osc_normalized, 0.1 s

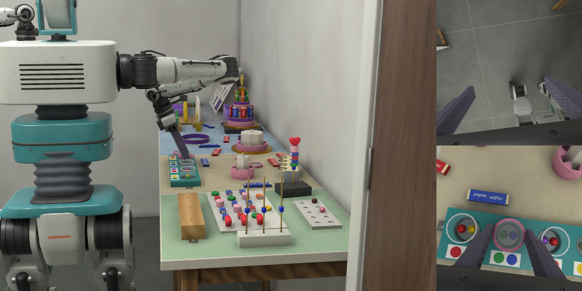R 375 -377 57, 0 -40 -91, -100 0 0, 59. L 406 172 311, 0 0 -100, 0 -100 0, 128. Base. Camera -1486 -282 556, 96 -11 -24, -12 -99 0

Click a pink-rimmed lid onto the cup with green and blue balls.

[0.001, -0.001, 0.024, 0.000, 0.000, 0.000, 0.17, 0.000, 0.000, 0.000, 0.000, 0.000, 0.000, -1.00, 0.000, 0.000, 0.000]
